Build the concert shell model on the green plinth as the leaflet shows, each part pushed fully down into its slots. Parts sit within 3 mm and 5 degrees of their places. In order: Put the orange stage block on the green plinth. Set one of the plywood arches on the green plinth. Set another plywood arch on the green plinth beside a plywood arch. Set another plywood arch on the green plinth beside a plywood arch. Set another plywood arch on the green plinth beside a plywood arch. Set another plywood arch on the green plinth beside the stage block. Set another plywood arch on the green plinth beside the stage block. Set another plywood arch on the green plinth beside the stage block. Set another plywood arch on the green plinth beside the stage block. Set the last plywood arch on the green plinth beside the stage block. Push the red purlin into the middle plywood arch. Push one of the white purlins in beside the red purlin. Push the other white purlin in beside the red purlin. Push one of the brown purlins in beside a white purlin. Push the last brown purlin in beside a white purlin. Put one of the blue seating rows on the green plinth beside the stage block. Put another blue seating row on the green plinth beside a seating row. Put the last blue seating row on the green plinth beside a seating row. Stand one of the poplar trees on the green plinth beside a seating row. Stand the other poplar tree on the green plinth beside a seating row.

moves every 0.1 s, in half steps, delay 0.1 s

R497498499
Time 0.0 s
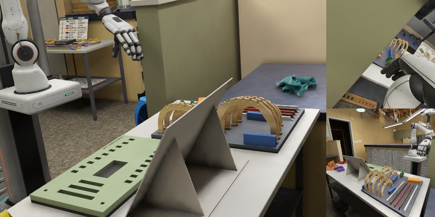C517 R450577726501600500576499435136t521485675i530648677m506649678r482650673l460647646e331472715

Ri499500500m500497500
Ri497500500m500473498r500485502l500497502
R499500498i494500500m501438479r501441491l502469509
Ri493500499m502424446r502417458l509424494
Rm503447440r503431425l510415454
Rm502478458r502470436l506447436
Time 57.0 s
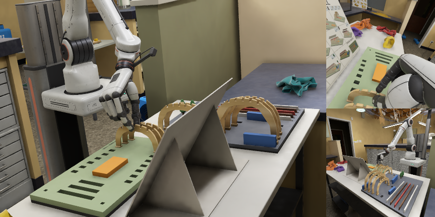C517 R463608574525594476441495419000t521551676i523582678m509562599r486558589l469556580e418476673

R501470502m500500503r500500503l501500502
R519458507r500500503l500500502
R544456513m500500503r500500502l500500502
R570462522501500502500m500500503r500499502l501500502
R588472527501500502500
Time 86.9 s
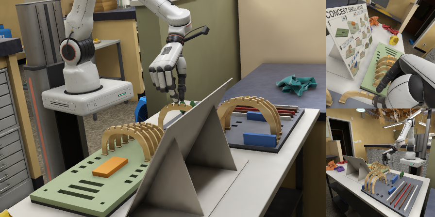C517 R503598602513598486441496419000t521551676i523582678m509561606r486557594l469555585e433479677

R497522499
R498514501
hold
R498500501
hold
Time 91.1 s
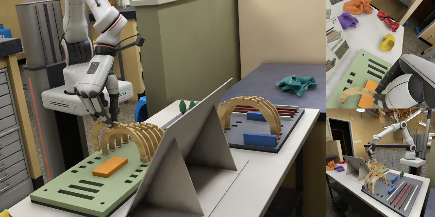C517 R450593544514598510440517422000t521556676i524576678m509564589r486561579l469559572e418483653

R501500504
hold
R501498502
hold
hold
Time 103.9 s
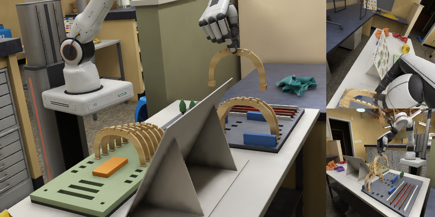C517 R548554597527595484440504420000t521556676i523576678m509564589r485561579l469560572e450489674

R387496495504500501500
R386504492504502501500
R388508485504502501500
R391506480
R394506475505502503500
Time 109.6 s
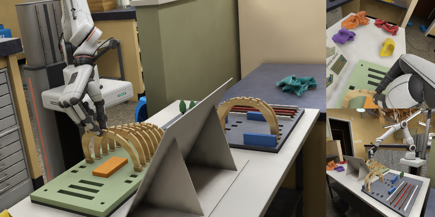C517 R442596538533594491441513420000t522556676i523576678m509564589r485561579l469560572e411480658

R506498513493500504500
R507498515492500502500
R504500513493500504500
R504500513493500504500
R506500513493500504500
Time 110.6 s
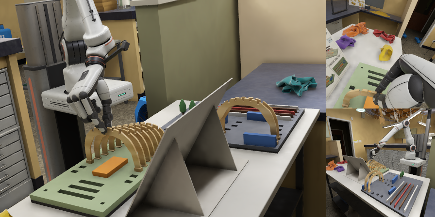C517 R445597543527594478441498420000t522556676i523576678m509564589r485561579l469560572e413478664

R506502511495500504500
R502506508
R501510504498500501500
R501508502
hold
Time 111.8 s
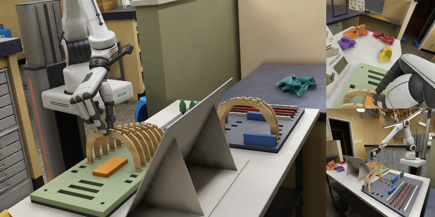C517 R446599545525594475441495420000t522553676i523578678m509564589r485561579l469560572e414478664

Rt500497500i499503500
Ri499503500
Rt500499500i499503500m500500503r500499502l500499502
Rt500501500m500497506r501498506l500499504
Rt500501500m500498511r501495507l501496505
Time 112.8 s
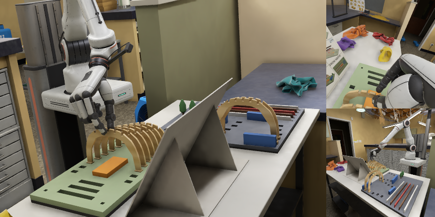C517 R446595545525594475441495420000t522551676i523582678m509562602r486557592l469556583e413477666

R541448518m499500503r500500502
R567454527m500500503
R584468534m500500502l500500501
R595478537
R599484540
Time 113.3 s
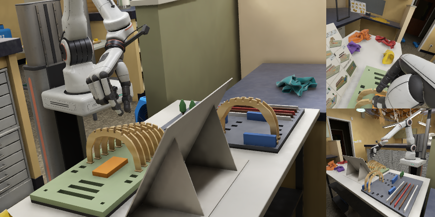C517 R465585552525593475440494420000t522550676i523582678m509562605r486557594l470556585e416476671

R596488539
R596490539504498499500
R596494539
R598494538
R596494539501500497500
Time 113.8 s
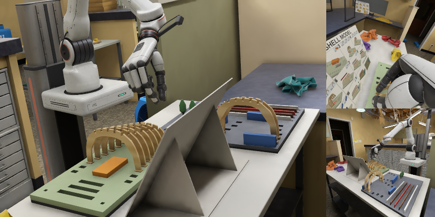C517 R492582562525594476440495420000t522550676i523582678m509562605r486557594l470556585e425478670

R596494539
R596496539
R595498537
R597498537501498497500
R594498538
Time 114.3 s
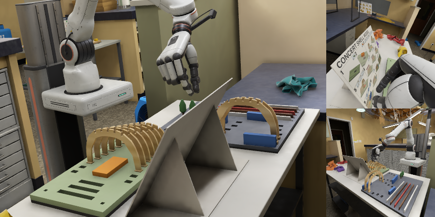C517 R520581573525594476440496420000t522550676i523582678m509562605r486557594l470556585e439484669

R594500540
R595502537501498497500
R595506535
R593510536
R589516537501500497500
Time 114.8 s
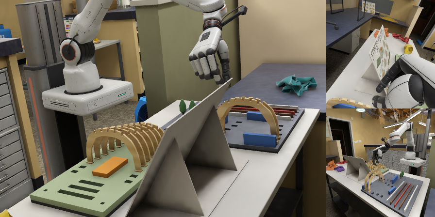C517 R547583583526594477440497420000t522550676i523582678m509562605r486557594l470556585e456495668

R582522533
R557526522501498497500
R529528512
R509516503
hold
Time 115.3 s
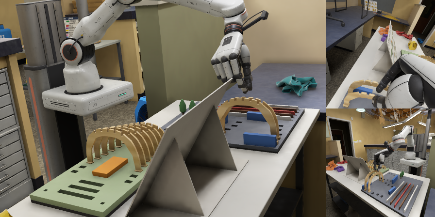C517 R561590588526594478440497420000t522550676i523582678m509562605r486557594l470556585e466506668

hold
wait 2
R498498501
R497498499
hold
hold
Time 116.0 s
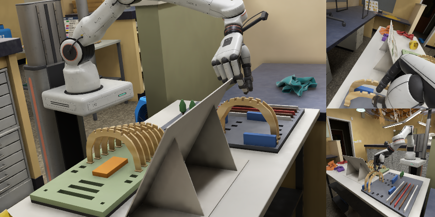C517 R561590588527594478440498420000t522550676i523582678m509562605r486557594l470556585e466505668

hold
R492506494
R491516490
R491524490501500497500
R494526495
R495522497
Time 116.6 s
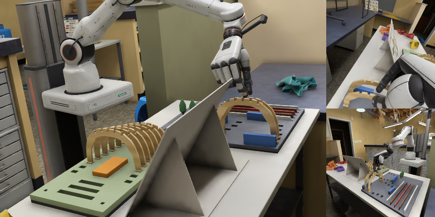C517 R559594587527594478440499420000t522550676i523582678m509562605r486557594l470556585e466506667

R496514499
R496506499
hold
R498498501
hold
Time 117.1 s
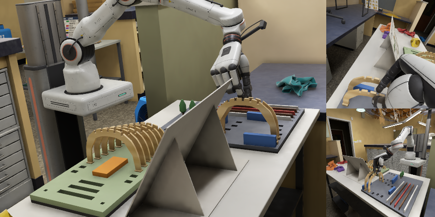C517 R559597587528594478440499420000t522550676i523582678m509562605r486557594l470556585e466506667

Rt500502500i500497500
Rt500504500i501495500
Ri501494500
Rt500504500i501494500
Rt499500500i500498499
Rt500507498i501493497m500500498r500500498l501500498
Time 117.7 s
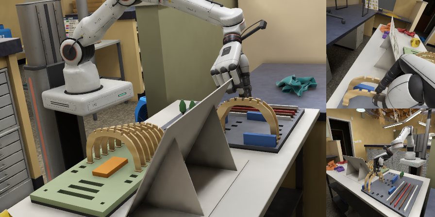C517 R559597587528594478440499420000t521553677i523577679m509562605r486557594l470556585e466506667

Rt501514495i502487494m500499495r500500496l501500496
Rt502519493i503482493r500500496
Rm500500495r500500496l501501496
Rt502517494m500500495r500500496l501501496
R497496499r500501496
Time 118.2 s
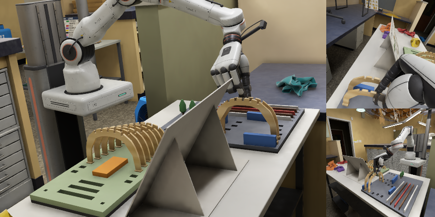C517 R559597587527594478440499420000t521555676i523576678m509561598r486557588l470557579e466507667

R497486499m500500496r500501496l500501497
R498470501m500500496r500501496l500501497
R496446501501502502500
R494426500m500500496r500501496l500501497
R487408500504500499500
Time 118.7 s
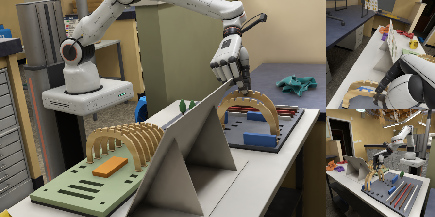C517 R559587587527594478440498420000t521555676i523576678m509562593r486558582l470558575e465504668

R477396501m500501497r499501497l500501498
R465398501504500501500
R454404502504500501500m500502498r499502499
R437412501504500501500
R423424501504500501500
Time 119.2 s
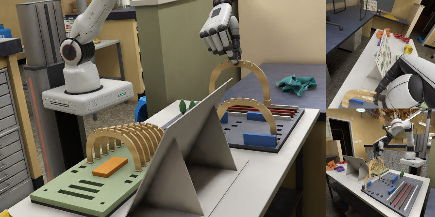C517 R549560587527594482440502420000t521555676i523576678m509564589r485560580l469559573e453492670

R409438497504500501500
R401454491504500501500
R397466486504502501500
R395474480506502500500
R397480472
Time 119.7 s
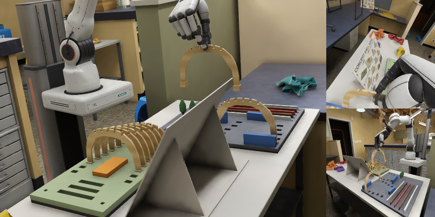C517 R522548585529595486440506420000t521555676i523576678m509564589r485560580l469559573e431479675

R396484463505500503500
R400490456
R405492450504502501500
R407498443
R411502438503502501500
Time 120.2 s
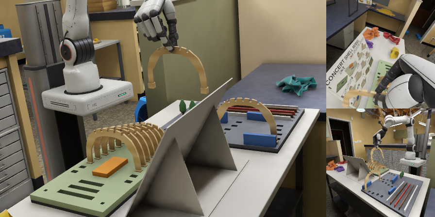C517 R496546572528595490440509420000t521555676i523576678m509564589r485560580l469559573e417475678

R416508432503502501500
R421514428504502501500
R427524427
R432528425503500501500
R430532425
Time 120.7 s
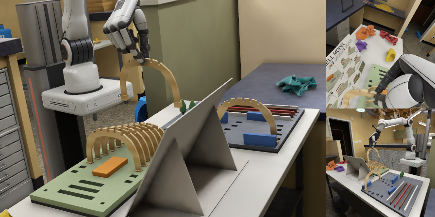C517 R474552553528596494440513421000t521555676i523576678m509564589r485560580l469559573e415476671

R427534429502502499500t504517494i503484494r500501499
R423532434502502499500
R418530440
R416540447500502500500
R421550456502502499500
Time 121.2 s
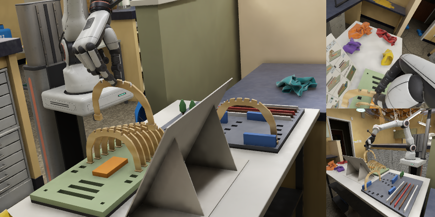C517 R453562535528596498440516422000t522555676i524576678m509564589r486561579l469559572e413479661

R435570466502502499500
R451584478502500499500
R471586486
R484580495501502502500
R494556500
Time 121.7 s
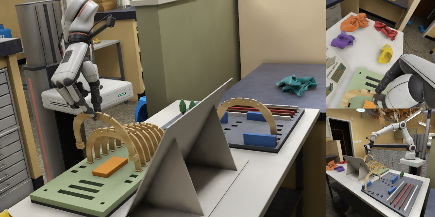C517 R440584529529596501440519422000t522555676i524576678m509564589r486561579l469559572e412483651

R499534503500502500500
R501514502
hold
hold
hold
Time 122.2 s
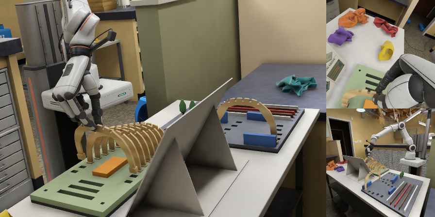C517 R440589528529596501439519423000t522555676i524576678m509564589r486561579l469559572e413484650

hold
R499498504
hold
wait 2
R501500502499500503500
R501502504499498504500
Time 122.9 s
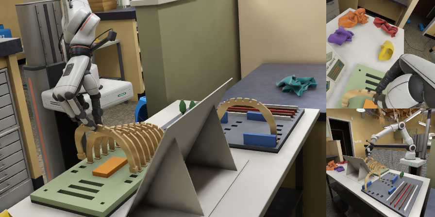C517 R440589529529596501439519423000t522555676i524576678m509564589r486561579l469559572e413484650

R501504504
R499504503
R499504503
R499504503
R500504500498502501500
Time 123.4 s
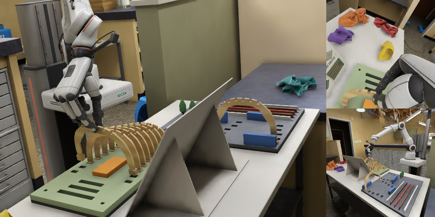C517 R441590529527596501440518422000t522555676i524576678m509564589r486561579l469559572e413484649

R501502496498504501500
R502500493500504500500
R497500499499502498500
R493502504497502497500
R490502507496502495500
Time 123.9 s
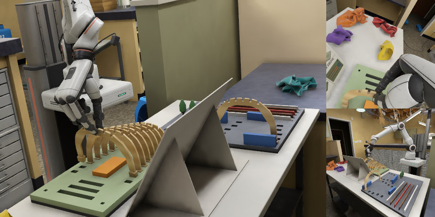C517 R441591528528596499438517424000t522555676i524576678m509564589r486561579l469559572e413485649

R490504509496500495500
R490504509496500495500
R490504509496502495500
R490504509496500495500
R490504509496500495500
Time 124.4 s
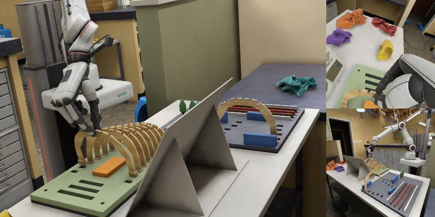C517 R438593529532595496438518423000t522555676i524576678m509564589r486561579l469559572e411483651

R493502504498498494500
R496500499
R498498501496496501500
R502498506493496504500
R504496511493498504500
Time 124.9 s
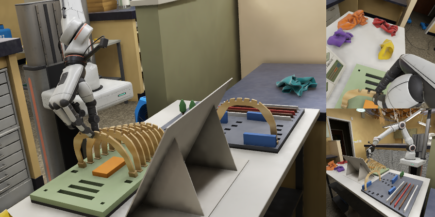C517 R437594530534594494441517421000t522555676i524576678m509564589r486561579l469559572e411482653

R504498513493500504500
R504498513493500504500
R506500513493500504500
R507498515492500502500
R506498513492500502500
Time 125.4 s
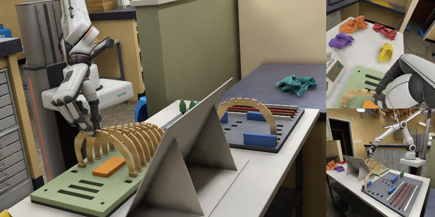C517 R439594532530594488441509420000t522555676i524576678m509564589r486561579l469559572e411480657

R504500513493502504500
R504502513493500504500
R506502513495500504500
R504502513495500504500
R504502513493500504500
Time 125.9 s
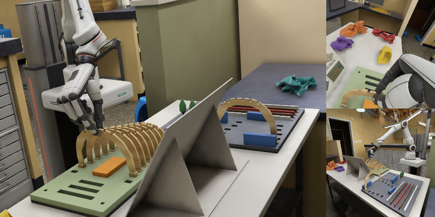C517 R440594535527595482440502420000t522555676i524576678m509564589r486561579l469559572e412479659

R504502513493500504500
R506502511494500502500
R504506507
R502508506498500501500
R501508504
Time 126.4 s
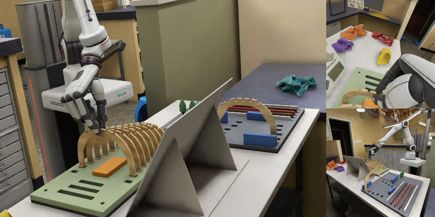C517 R442596537525594478440497420000t522555676i524576678m509564589r486561579l469559572e413479661

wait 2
Rt503515495i501486495
Rt501506498i500494498
Rt500499500i501500500
Ri501501500
Rt500499500i500502500
Rt500498500i499502500
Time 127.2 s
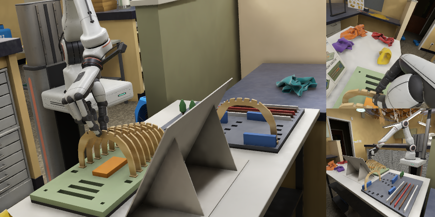C517 R442597538525594477440496420000t522553676i524577678m509564589r486561579l469559572e413479660

Ri500502500
hold
Ri500502500m500500502r500499501l500499501
Ri499502500m500498507r500498506l501497504
R498496501i499502500m500499505r500498505l501497508
R498482501m500499509r500498509l500499505
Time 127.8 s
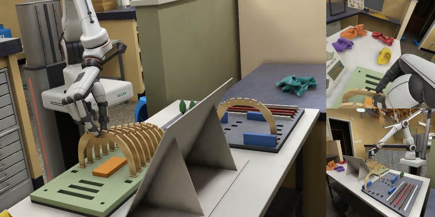C517 R442597538525594477440496420000t522552676i524581678m509562593r486559583l469557575e413479660

R501466504t499499500i499501500m500500506l501500503
R521456521m500501506r500499507l501500502
R549458541m500500503r500500503l501500502
R570466558m500500503r500500503l500500502
R583480564m500500503l500500502
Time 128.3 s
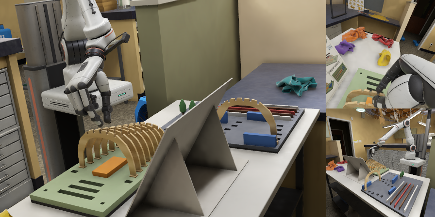C517 R449588543525594476440496420000t521551676i523582678m509562602r486557592l469556581e413476669

R591486564m500500503l500500502
R595488562l501500502
R596492560m500499501
R596494554l501499501
R599494549
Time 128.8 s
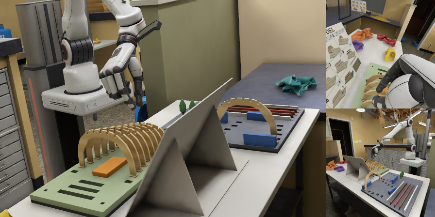C517 R474584560525594476440495420000t521551676i523582678m509562605r486557594l470556584e418476673

R603494547503498497500
R601496542
R604496539
R605498534
R606498530
